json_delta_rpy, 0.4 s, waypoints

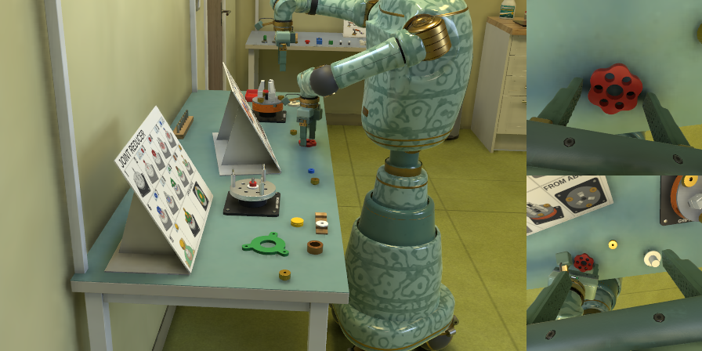R 398 -241 1079, -1 -1 -100, -9 -100 1, 110. L 317 -113 841, -1 0 -100, -53 -85 1, 74. Base. Camera 727 1929 1538, -11 -92 -37, -99 12 2

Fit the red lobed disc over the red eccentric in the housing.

{"right": {"position": {"x": 0.0, "y": 0.3, "z": 0.2}}, "left": {"position": {"x": 0.4, "y": -0.1, "z": -6.4}, "rotation": {"roll": -0.1, "pitch": -0.1, "yaw": 0.0}}, "base": {"forward": 0.1, "left": 0.2, "turn_left": 0.0}}
